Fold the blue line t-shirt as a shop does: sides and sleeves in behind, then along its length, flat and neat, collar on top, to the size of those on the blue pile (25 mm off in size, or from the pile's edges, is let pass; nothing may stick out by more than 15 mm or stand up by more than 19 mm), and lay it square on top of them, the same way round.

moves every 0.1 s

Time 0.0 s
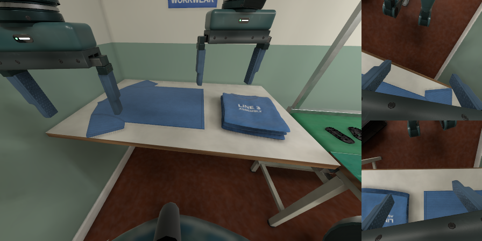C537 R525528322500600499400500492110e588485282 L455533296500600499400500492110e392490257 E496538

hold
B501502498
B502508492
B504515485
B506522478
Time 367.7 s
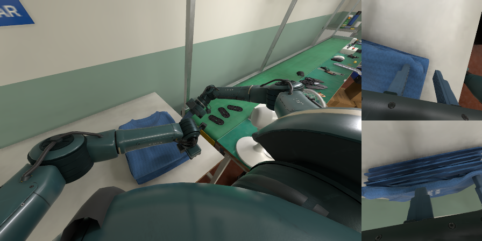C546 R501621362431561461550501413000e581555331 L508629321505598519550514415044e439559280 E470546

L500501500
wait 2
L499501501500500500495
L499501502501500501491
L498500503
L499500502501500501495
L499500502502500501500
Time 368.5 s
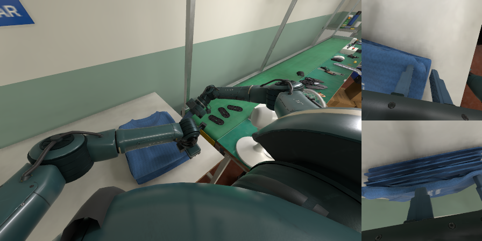C546 R501621362431561461550501413000e581555330 L508629322504598521550516415031e439558280 E470546

L500501502502500500495
L499501502501500500500
L499501502501499501496
L499500502502499501500
L499500502502500501497
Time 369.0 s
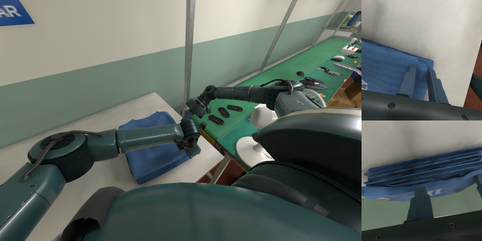C546 R501621362431561461550501413000e581555331 L507629323502597524550520416022e440558280 E470546

L498500502502500501500
L499501502502500501496
L499501502502500501500
L499500502502500501497
L498500502502500502500
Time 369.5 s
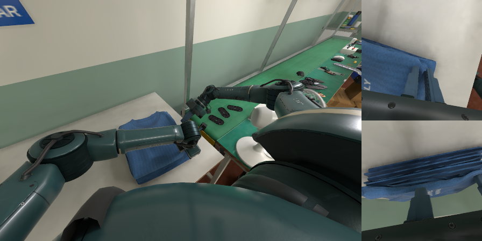C546 R501621362431561461550501413000e581555331 L507629324501596527550523417013e440557280 E470546

L499500502502500502496
L499500502
L499500502501500500497
L499500502502500501500
hold
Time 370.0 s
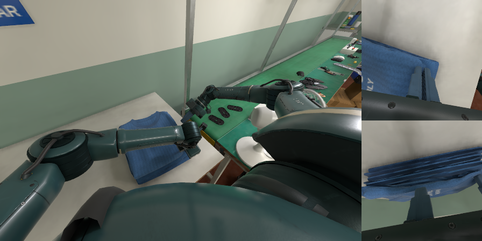C546 R501621362431561461550501413000e581555331 L506628325499595530549527417003e440557280 E470546

L500500501501500501500
hold
L499501501501500500500
hold
hold
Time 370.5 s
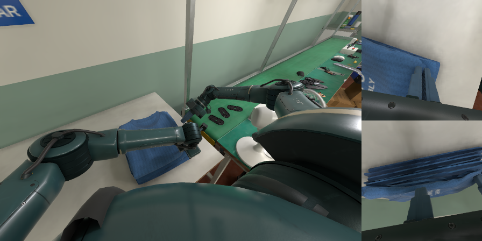C546 R501621362431561461550501413000e581555331 L506628325498595532549529418003e440557280 E470546

hold
hold
L500496500501499501500
L501492499502499502500
L502491499503500502500
L502492499503500501500
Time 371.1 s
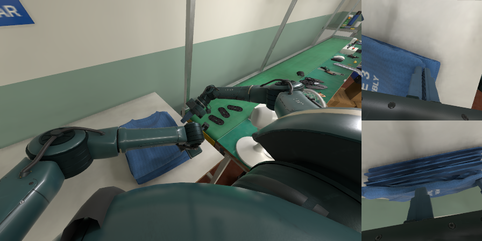C546 R501621362431561461550501413000e581555330 L506626325495594535549533419003e441555281 E470546

L502493498503500501500
L503494498503500502500
L503496497
L503497497502500501500
L503497497502500501500
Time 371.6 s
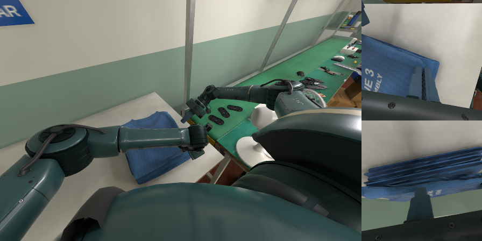C546 R501621362431561461550501413000e581555330 L508623323493592539548537421003e442553281 E470546

L503497497502500501500
L504497497502500501500
L504498496502500501500
L504498496502499501500
L504498496502499501500
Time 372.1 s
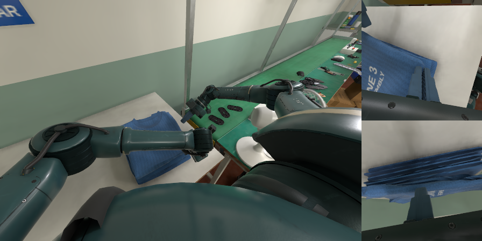C546 R501621362431561461550501413000e581555330 L510622321491590543548541423003e444553281 E470546

L504499496502500501500e503507499
L504500496502500501500e502512498
L502500497e500510498
hold
hold
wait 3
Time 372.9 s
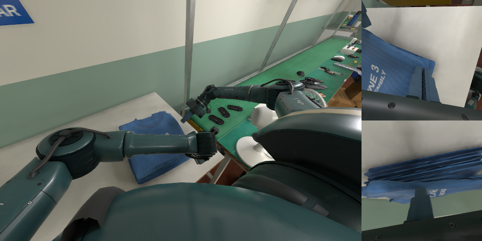C546 R501621362431561461550501413000e581555330 L511621320490589545548544424003e445556281 E470546

L501500500
hold
L501501499
hold
hold
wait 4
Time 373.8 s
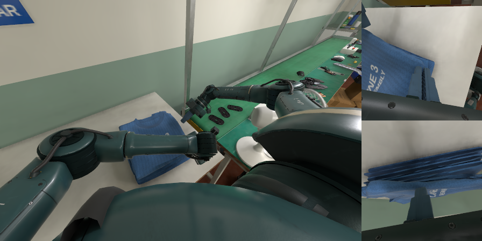C546 R501621362431561461550501413000e581555330 L511621320490589544548543424003e445556281 E470546

L500502500501500501500e501505499
L500504500e501508498
L500504500501500501500e501508498
L500504500e501507498
L500505500502500501500e501507498
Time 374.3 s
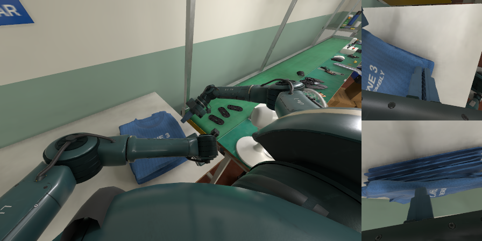C546 R501621362431561461550501413000e581555330 L511623320489588546547545424003e445559280 E470546

L500504500e501506498
L500504500
L499504500501500500500
L498504500502500501500
L499503500
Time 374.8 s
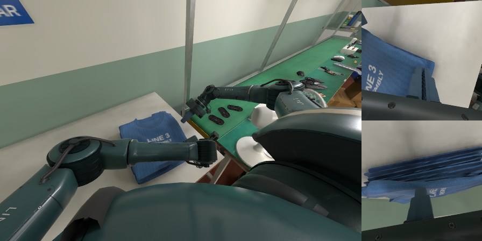C546 R501621362431561461550501413000e581555330 L511626320488587549546548426003e446561279 E470546

L499503500
L498503500501499501500
L497503500
L497502500501500500500
hold
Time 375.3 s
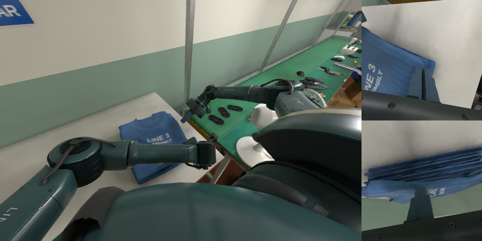C546 R501621362431561461550501413000e581555330 L509627320487586550546550427003e445562279 E470546

hold
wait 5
L498500500
L496499499501500499500
L496499498502501498500
L496500498502501498500
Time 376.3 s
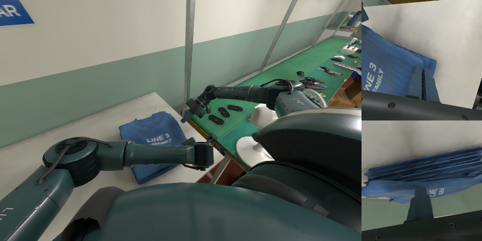C546 R501621362431561461550501413000e581555330 L508627319489585551547550427003e443562279 E470546

L496500498501500498500
L496500499501500498500
L496500499501501498500
L496500498
hold
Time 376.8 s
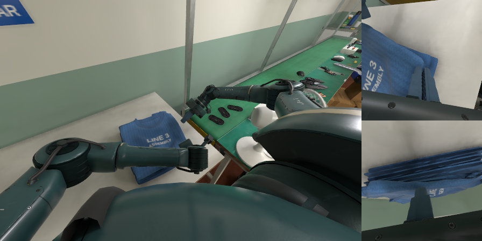C546 R501621362431561461550501413000e581555330 L506627318492585553548550427003e439562279 E470546

hold
hold
L500499500
L499496501500500499500
L499492501499500499500
L500491501
